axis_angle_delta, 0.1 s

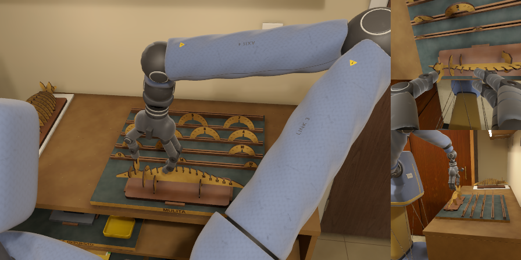R 581 -43 154, 1 19 -98, -15 -97 -19, 78, tips 0 -51 177, 15 49 178, -15 49 178. Base. Camera -147 -307 905, 75 14 -65, 15 -99 -4

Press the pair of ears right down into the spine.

position: 0.0 0.0 -0.4; rotation: 0.98 -0.20 0.03 0.2; gripper: 7.9; thumb: 0.0 0.0 0.0; index: 0.0 0.0 0.0; middle: 0.0 0.0 0.0
base: 0.0 0.0 0.0
